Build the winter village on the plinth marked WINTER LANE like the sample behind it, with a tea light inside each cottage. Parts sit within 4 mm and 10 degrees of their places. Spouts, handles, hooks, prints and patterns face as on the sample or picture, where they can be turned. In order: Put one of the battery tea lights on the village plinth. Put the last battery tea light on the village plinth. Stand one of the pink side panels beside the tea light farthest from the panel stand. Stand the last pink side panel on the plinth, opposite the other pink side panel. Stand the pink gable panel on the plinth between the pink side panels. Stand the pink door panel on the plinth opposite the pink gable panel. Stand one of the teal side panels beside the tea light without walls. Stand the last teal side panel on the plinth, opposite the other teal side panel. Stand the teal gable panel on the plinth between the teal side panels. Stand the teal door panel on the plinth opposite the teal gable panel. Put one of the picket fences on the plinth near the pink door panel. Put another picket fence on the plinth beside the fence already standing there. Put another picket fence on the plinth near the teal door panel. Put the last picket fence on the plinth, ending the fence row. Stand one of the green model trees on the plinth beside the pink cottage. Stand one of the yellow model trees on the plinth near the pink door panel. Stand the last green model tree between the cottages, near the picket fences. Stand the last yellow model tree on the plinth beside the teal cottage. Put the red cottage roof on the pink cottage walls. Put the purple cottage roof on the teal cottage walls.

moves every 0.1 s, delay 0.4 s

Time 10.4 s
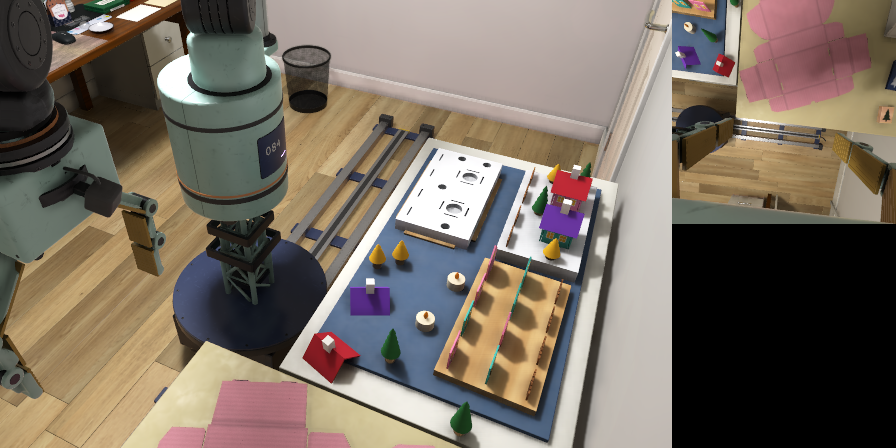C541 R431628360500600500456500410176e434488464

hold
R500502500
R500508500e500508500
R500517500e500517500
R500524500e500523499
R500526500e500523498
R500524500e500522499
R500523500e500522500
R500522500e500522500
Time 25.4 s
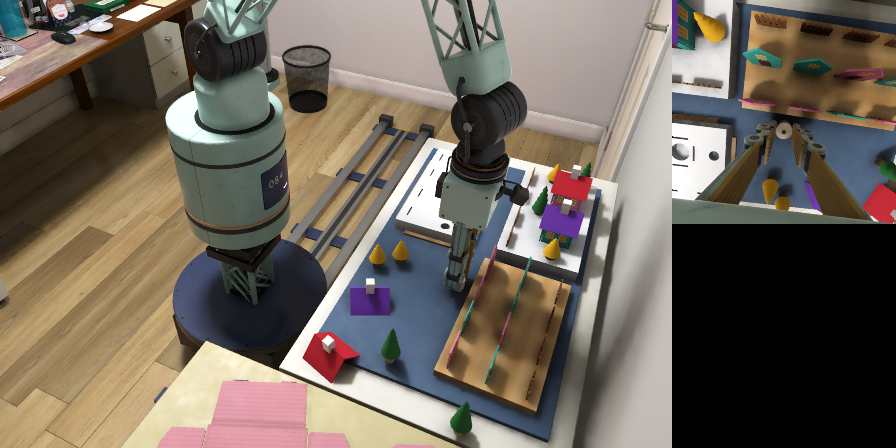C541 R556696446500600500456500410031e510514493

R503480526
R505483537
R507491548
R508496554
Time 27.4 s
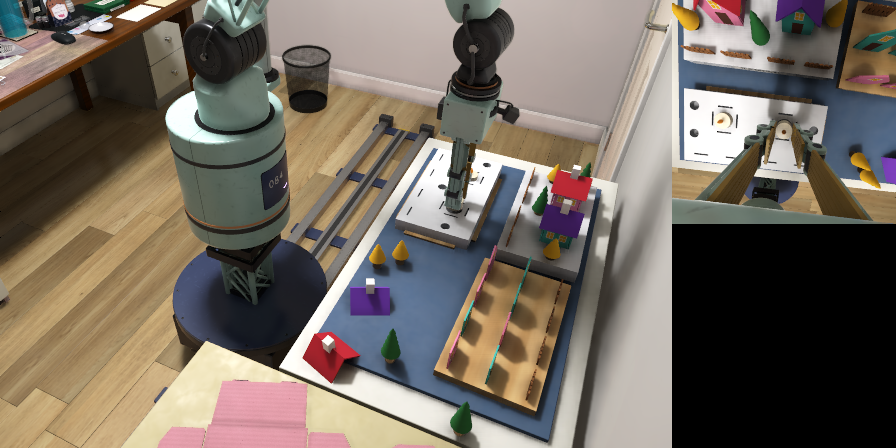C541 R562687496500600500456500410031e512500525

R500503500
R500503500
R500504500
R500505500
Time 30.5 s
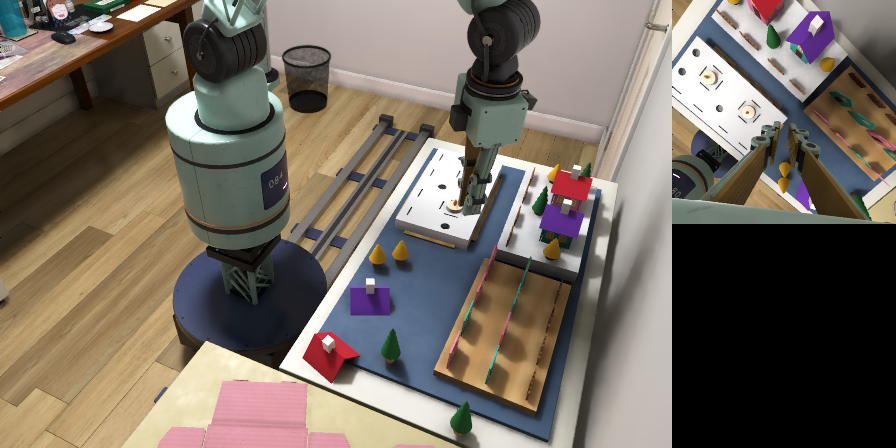C541 R563673469500600502522501403016e503499516

R501510459498470499500
R501518468498477499500
R500520481498486500500
R500519491498493500500
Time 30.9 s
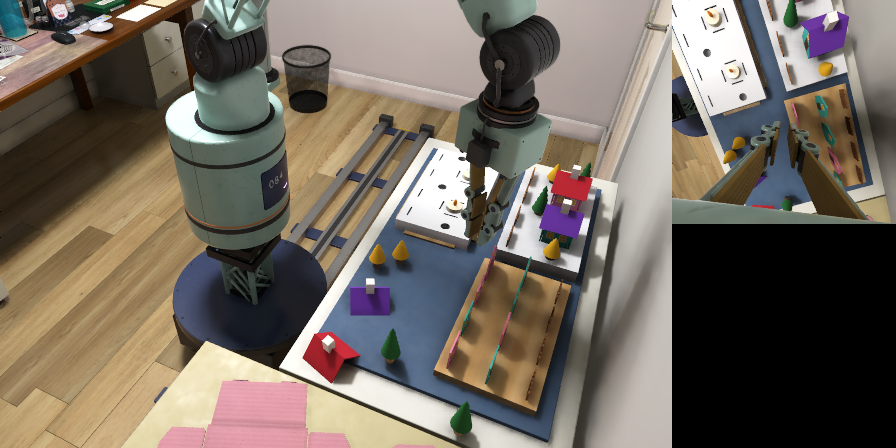C541 R564673449500600502567501426016e504504504

R500512497
hold
hold
hold
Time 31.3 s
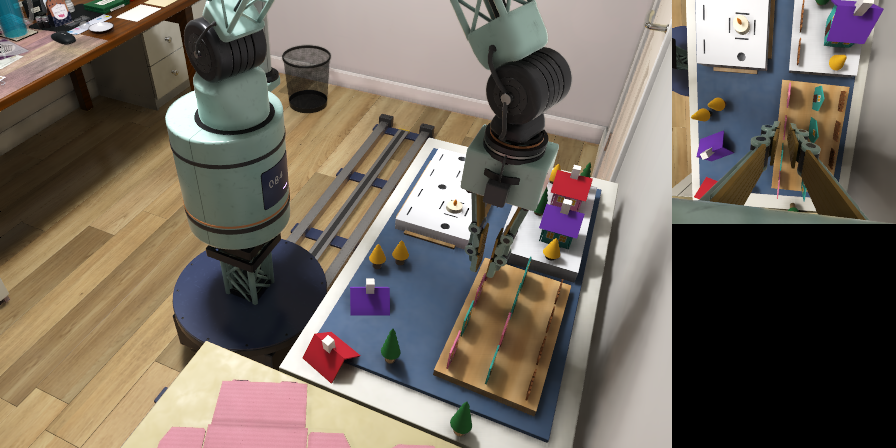C541 R564679435500600502588501453017e507511494

hold
R500504500
R500507500
R500512500
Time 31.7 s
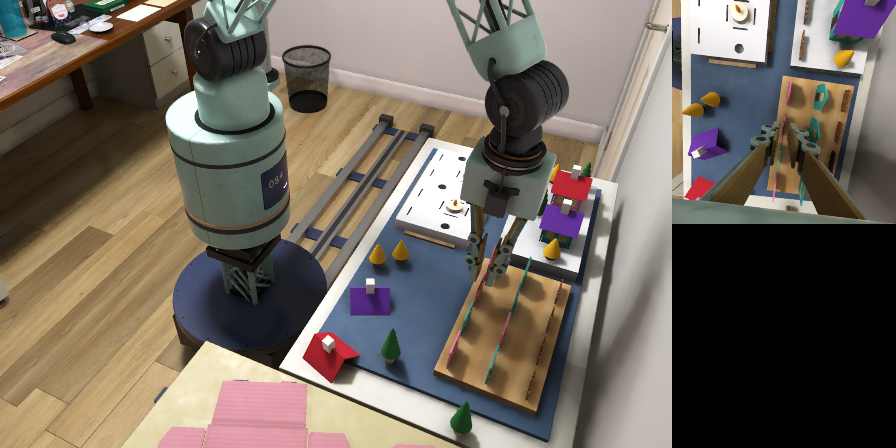C541 R564682434500600500589500455017e508512493

R500513500
R500513500
R500510500500500500483
R499506500
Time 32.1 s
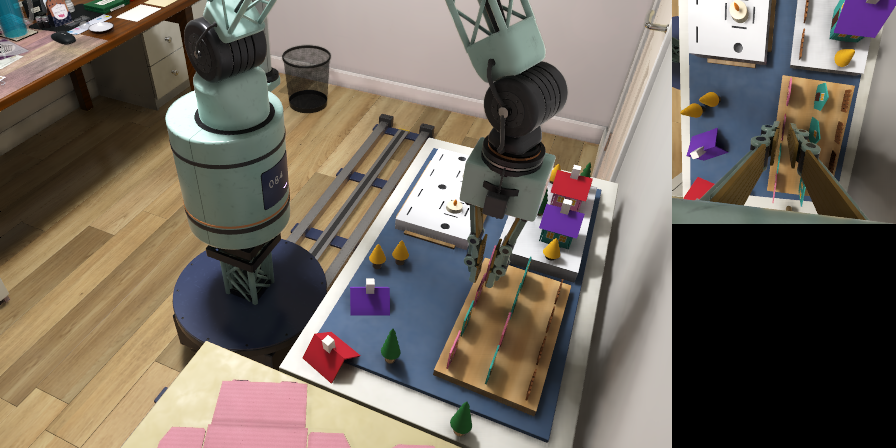C541 R564684434500600500589500454017e509513493

hold
hold
hold
hold
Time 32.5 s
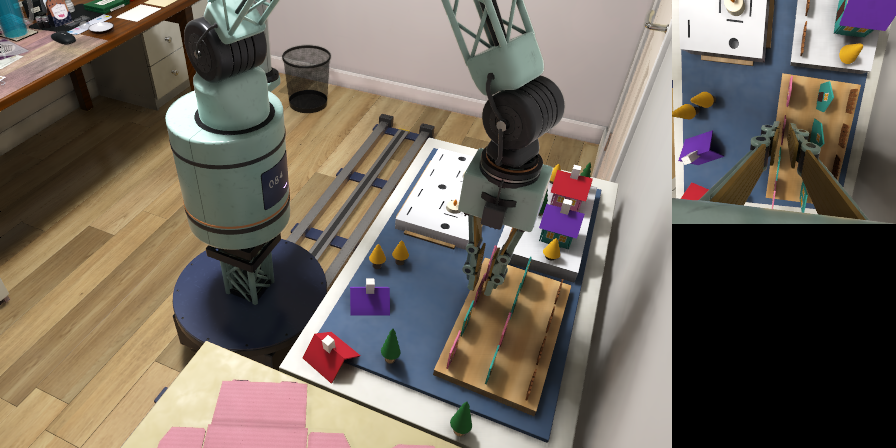C541 R564688434500600500589500454017e511516491

hold
hold
R500494501
R500487501
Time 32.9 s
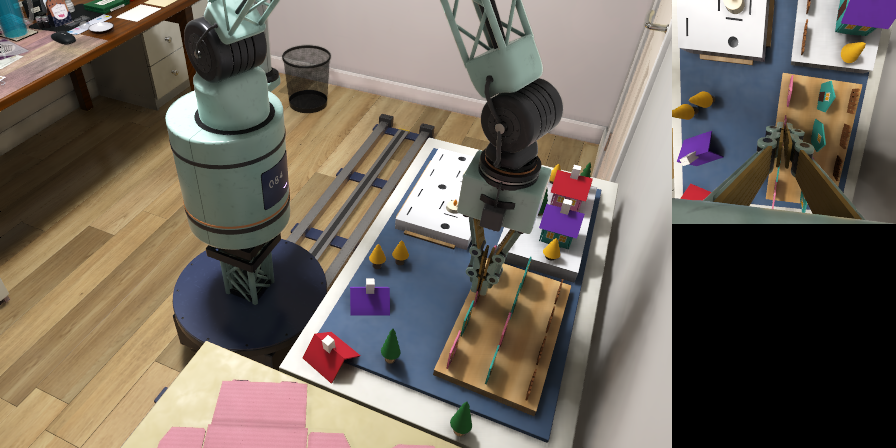C541 R564689434500600500589500454001e511516490

R500477500
R501471501500501500500
R501466506500503500500
R502464514500506500500
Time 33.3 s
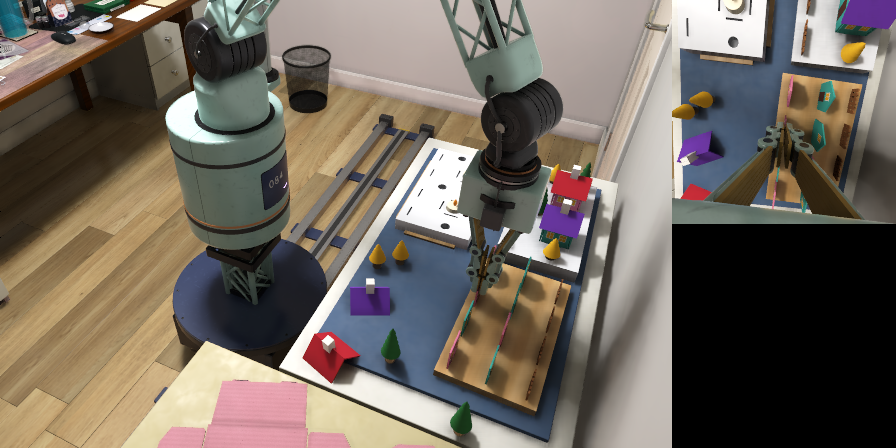C541 R564688434500600500589500454001e510515491

R504468526501512501500
R506473538501517501500
R509484549501523501500
R510492558501527500500
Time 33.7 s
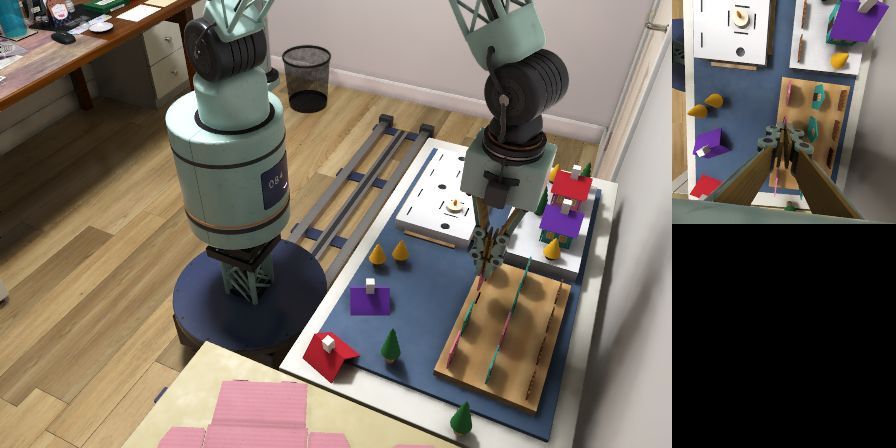C541 R564677435501600500588499453001e506509496

R511499564501529500500
R511500568502531500500
R511500568502531500500
R511500568503531500500
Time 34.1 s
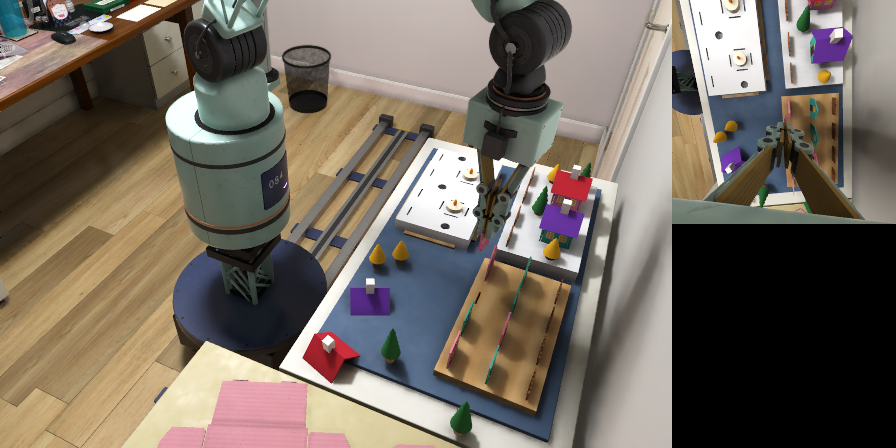C541 R566666450500600499575499433001e502501509

R511500567503531499500
R511501566503530499500
R511503566503530499500
R511507565503530499500
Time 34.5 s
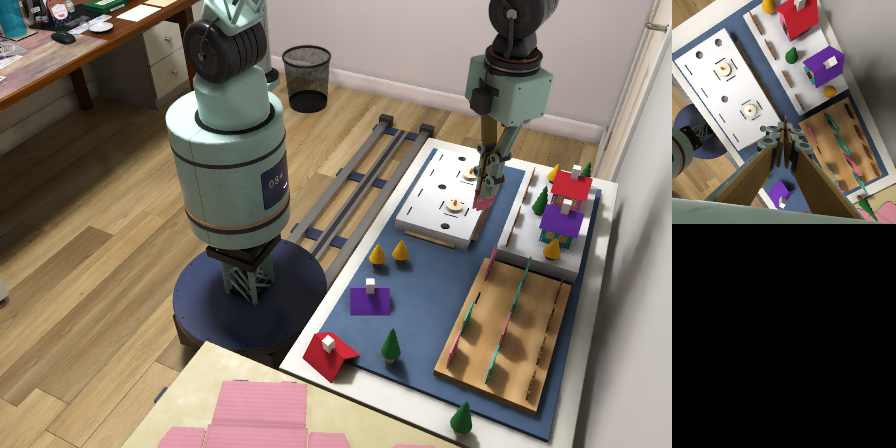C541 R571665477500600497539498408001e503496525

R509515559503527500500
R509523551503523500500
R507529539503518499500
R505529527502513499500
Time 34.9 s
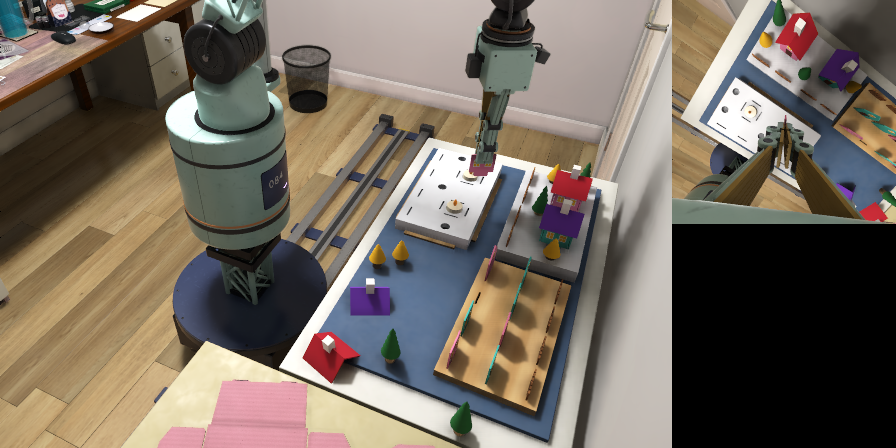C541 R575666504500600497496497400001e504493538

R502525515502507499500
R501519507502503499500
R500511501
hold
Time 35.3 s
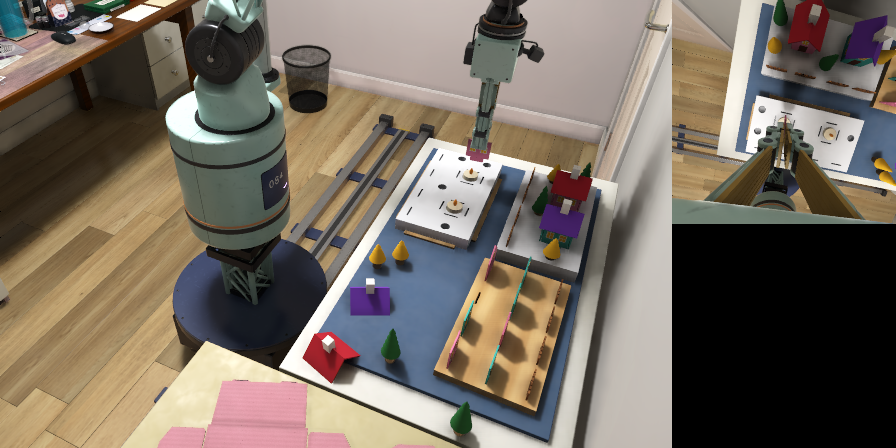C541 R578674526499600498463498407001e511495547

hold
hold
R500502500
R500503500
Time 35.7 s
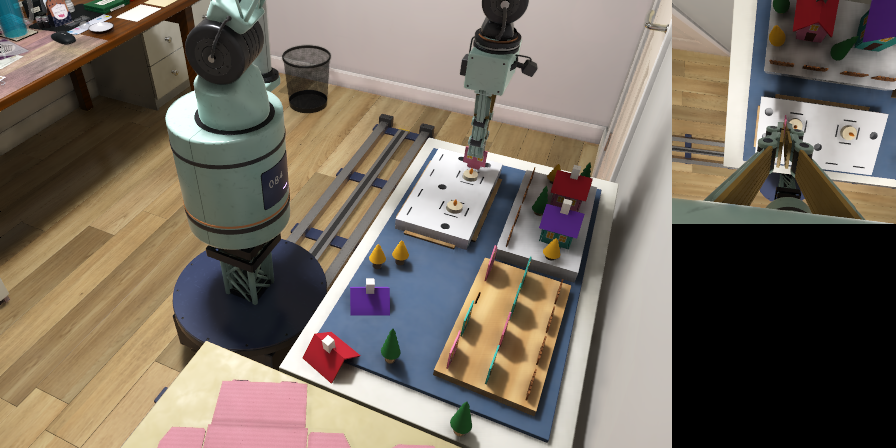C541 R579682530500600500457500410001e517498547

R501504500
R500504500
R500505500
R500505500
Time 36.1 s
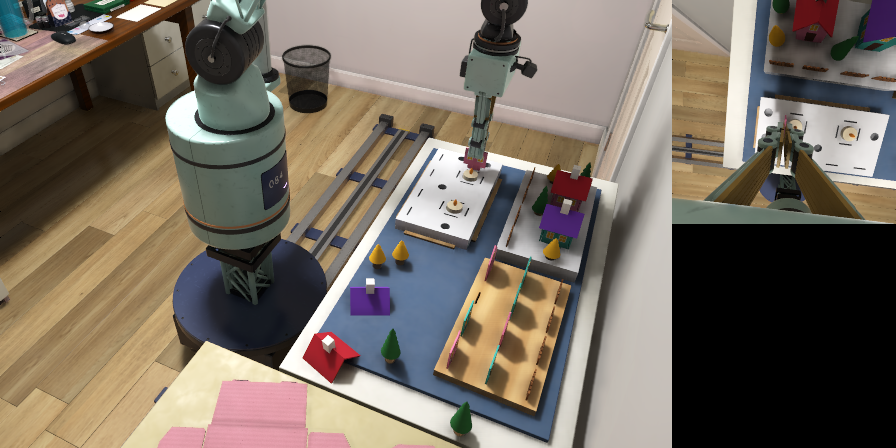C541 R579682530500600500457500410001e517498547

R500505500
R500506500
R500506500
R500506500
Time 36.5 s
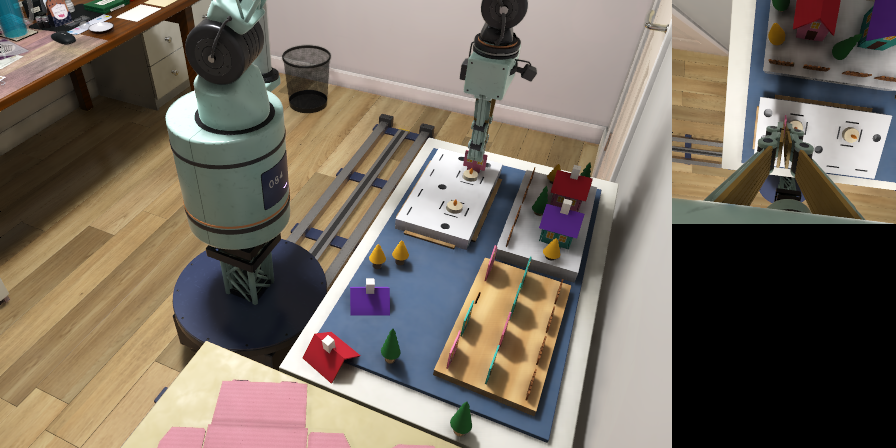C541 R579684530500600500457500410001e519499546

R500505500
R500507500
hold
hold
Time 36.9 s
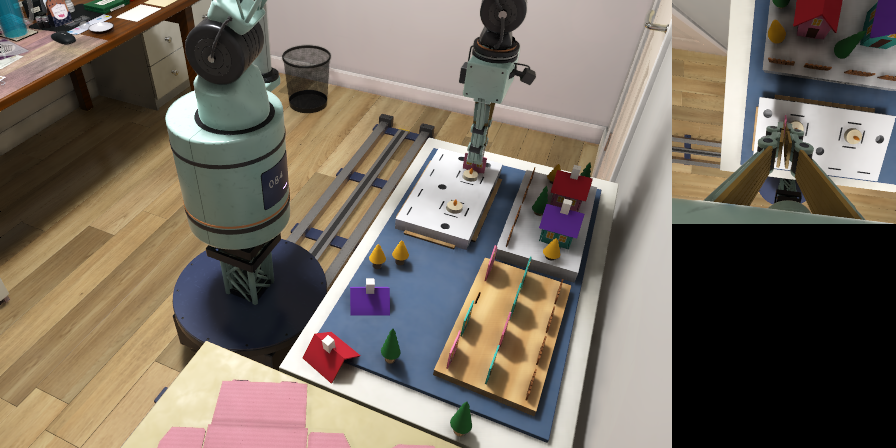C541 R579686530500600500457500410001e520500546

R500504500500500500510
R500501500500500500507
hold
R500499500
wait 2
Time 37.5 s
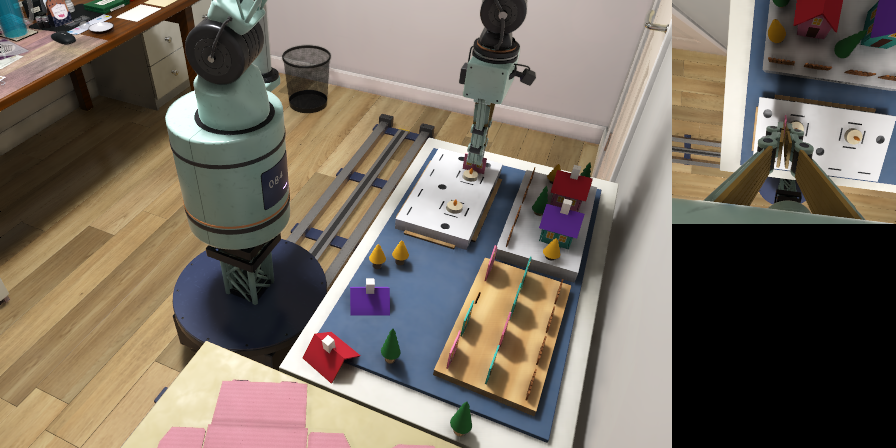C541 R579686530500600500457500410006e520500546

hold
hold
R500495500
R500489500
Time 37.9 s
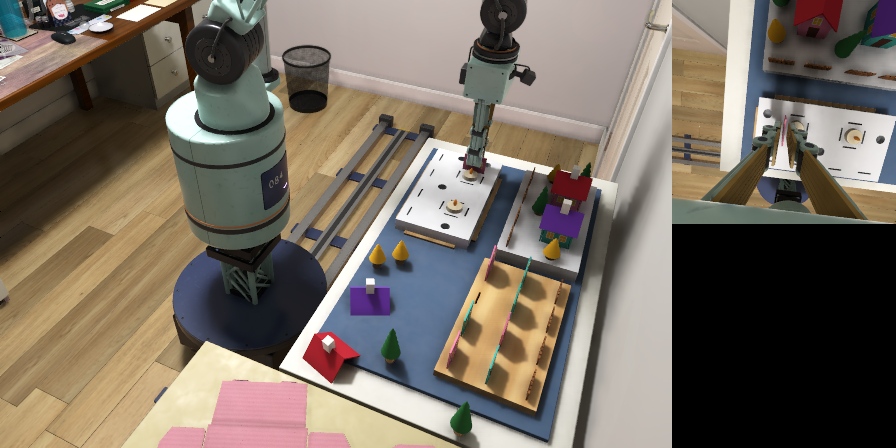C541 R579686530500600500457500410013e520500546

R500482500
R500481498500499500503
R498485492500497500500
R496491484500495500500
R493497471501491500500
R490499460500486500500
